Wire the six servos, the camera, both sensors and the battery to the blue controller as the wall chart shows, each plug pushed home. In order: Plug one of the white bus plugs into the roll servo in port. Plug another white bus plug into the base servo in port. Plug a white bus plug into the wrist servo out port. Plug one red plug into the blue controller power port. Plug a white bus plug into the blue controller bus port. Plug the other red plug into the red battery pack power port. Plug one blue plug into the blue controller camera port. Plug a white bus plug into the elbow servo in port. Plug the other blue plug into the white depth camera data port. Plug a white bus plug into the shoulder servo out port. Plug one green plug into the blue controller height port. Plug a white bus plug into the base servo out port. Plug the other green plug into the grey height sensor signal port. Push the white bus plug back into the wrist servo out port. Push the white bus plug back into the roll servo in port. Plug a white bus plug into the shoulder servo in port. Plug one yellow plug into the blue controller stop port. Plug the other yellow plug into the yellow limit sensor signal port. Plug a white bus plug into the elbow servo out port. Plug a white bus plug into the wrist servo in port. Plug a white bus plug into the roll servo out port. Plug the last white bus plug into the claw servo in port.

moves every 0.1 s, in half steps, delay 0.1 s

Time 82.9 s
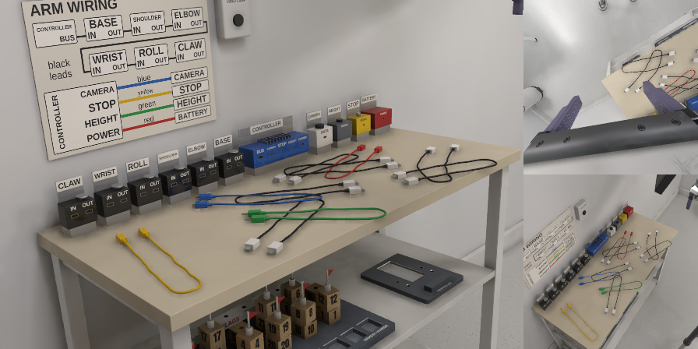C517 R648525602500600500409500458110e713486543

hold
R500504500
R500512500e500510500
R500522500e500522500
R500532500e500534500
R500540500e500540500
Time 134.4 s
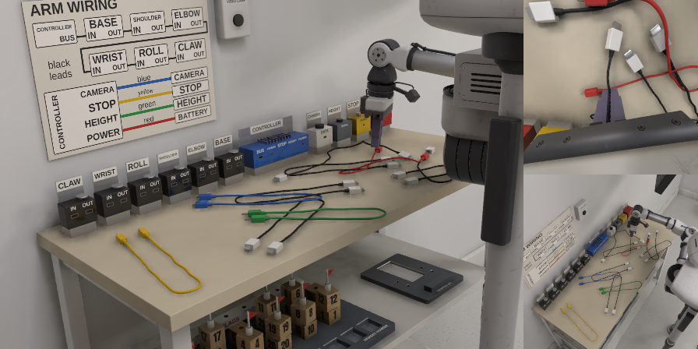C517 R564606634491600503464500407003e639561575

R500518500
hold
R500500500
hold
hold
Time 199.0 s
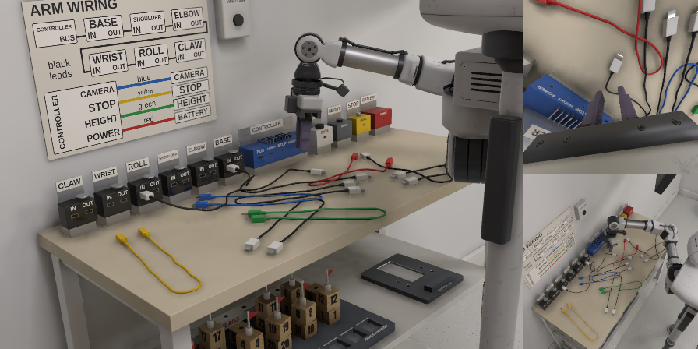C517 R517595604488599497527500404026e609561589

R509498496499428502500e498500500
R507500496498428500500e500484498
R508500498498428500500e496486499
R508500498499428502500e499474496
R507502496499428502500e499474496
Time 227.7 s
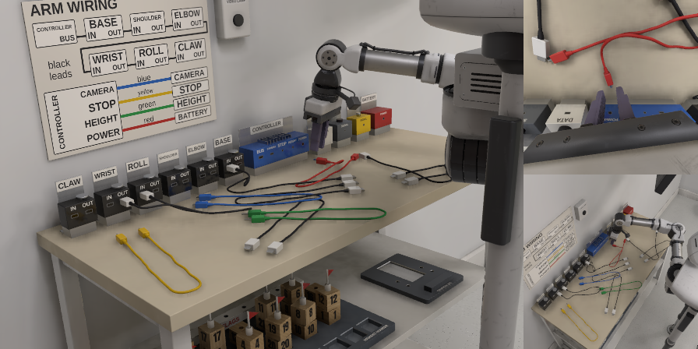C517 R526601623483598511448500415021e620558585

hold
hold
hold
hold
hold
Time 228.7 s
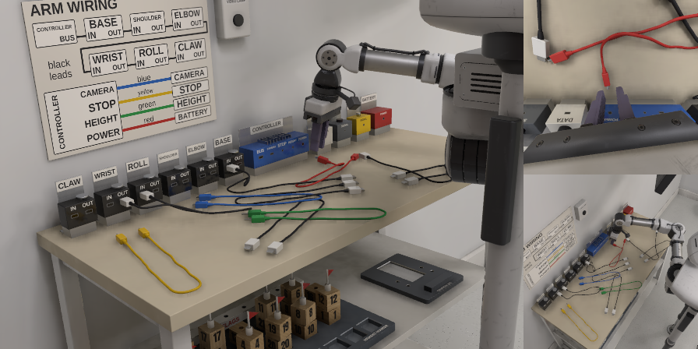C517 R526601623482598511448500415021e620558585

R519544493507508511500
R505536497e517520494
R500522500e502506500
hold
hold
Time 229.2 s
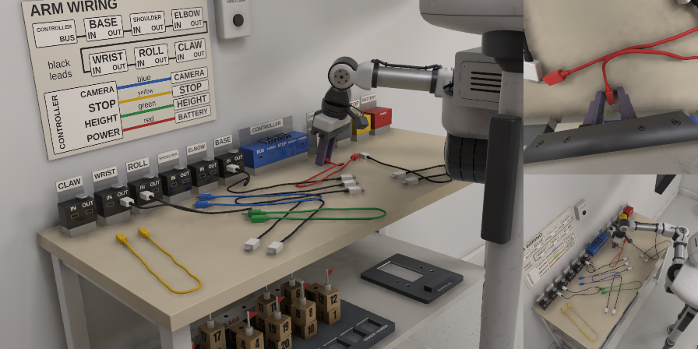C517 R530610622477596516444500417024e628564583

hold
hold
hold
R500502500500502500476
hold
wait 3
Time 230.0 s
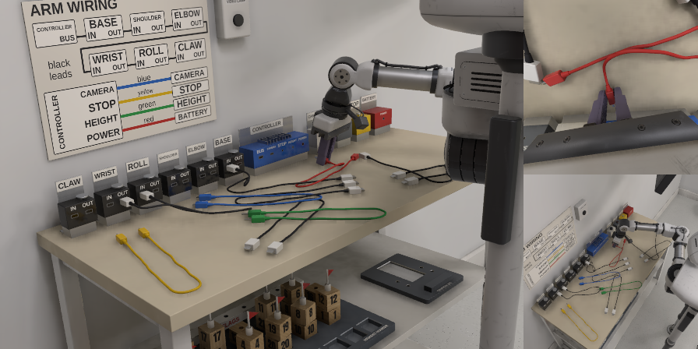C517 R530610622477596516443500418012e628564582

hold
R500488500498502499500
R500466500494508493500
R496452499490518486500
R491454498482532478500e435446520
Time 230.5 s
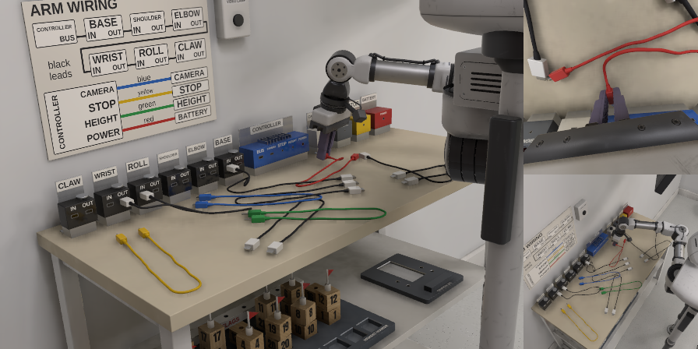C517 R530605622482597514439500421011e626562583

R484472504481530480500e432454518
R478494511489516490500
R480504513
R489504507
hold
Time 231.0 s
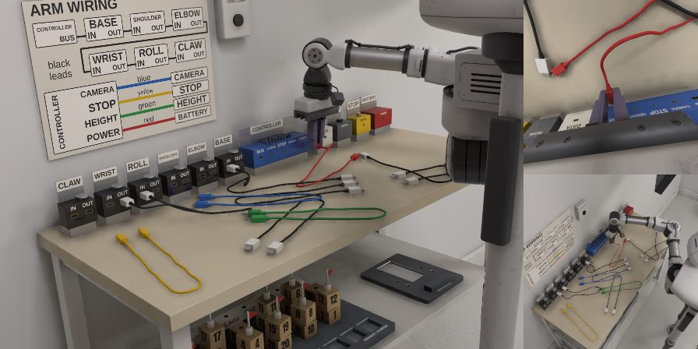C517 R525601624494600506427500432011e612554587

hold
hold
hold
R494500508505498497500
R489500513511498495500
R490500511
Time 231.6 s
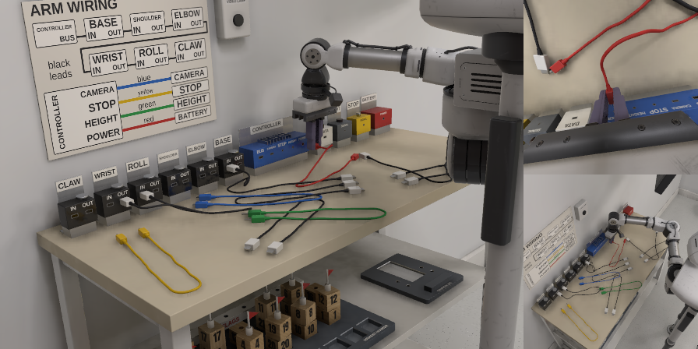C517 R524601625496600508427503431011e611554587

R494500508
R494500508
R492502510
R487500515
R484500518
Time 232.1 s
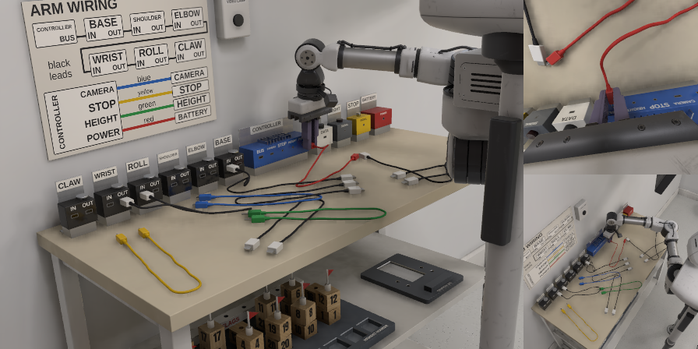C517 R522601628496599510428504431011e608553588

R484500518
hold
R497500505
R502500500
R503500497
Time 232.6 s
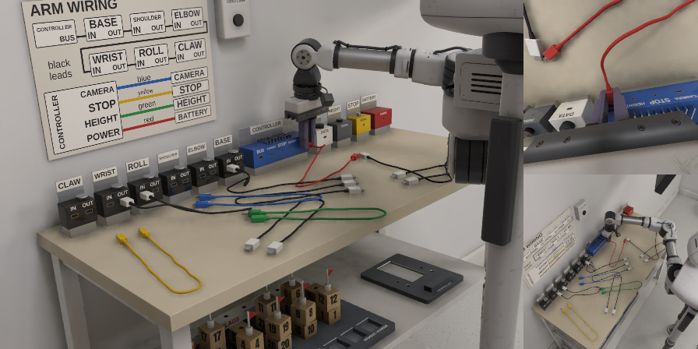C517 R521601629497599510427505431011e606554589

hold
R501500498500500500500
hold
R501500498500500500515
hold
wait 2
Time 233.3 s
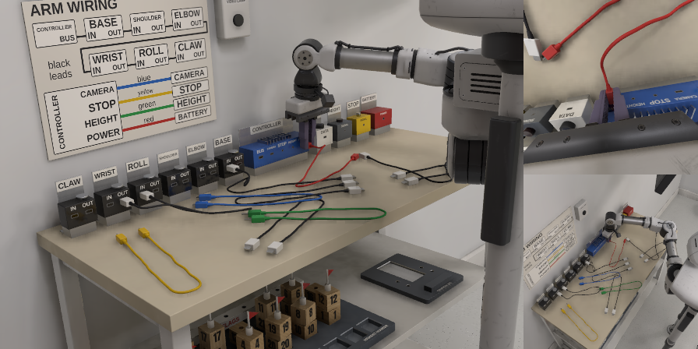C517 R521601629496599511427505431013e607554589

R500494500
R501474498e499480496
R504452491500502500500e499470494
R513446476500514500500e512468489
R520454462500530500500e523466484
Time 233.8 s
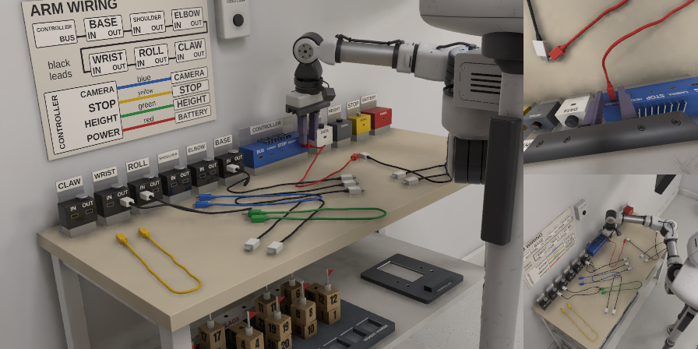C517 R521596628496599511427505432026e607550588

R524472455500548502500
R525490451501562504500
R522502454502568501500e527476483
R518506456502570501500
R517506459502570501500
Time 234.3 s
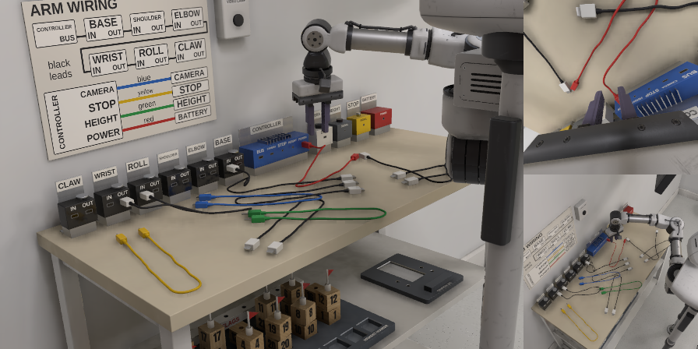C517 R528590616500599514404504472026e614543583

R517506461502570501500e511476487
R517506461502570501500e509472486
R517508461502570501500e507494494
R518508463502570500500e505510503
R517508461502570500500
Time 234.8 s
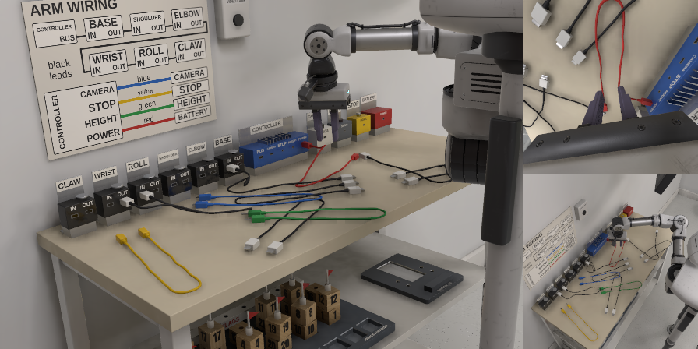C517 R532591605508599514407502538026e617538580

R519510458504568499500
R520512456503568497500
R520520454503570497500
R520526456504566499500e505482488
R515532468502546500500e506490492
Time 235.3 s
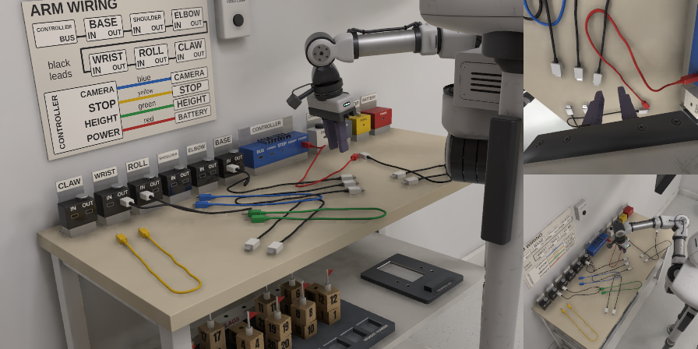C517 R538595594517598509450501587026e618535579

R508532482500526500500e501498498
R502520491e500504502
R501506498
R500500500
hold
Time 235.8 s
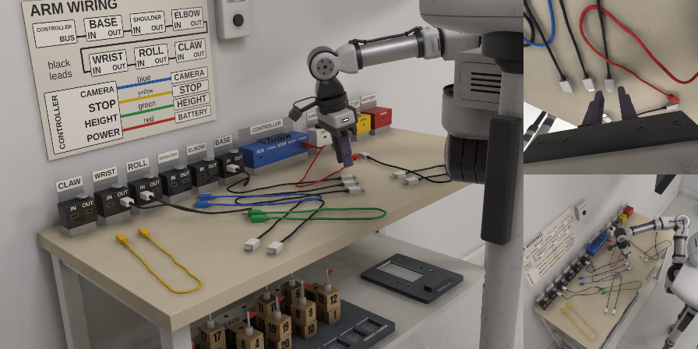C517 R540601589519598506472500596026e619534578

hold
R500522500500500500507
R500544500
R500546500
R500534498
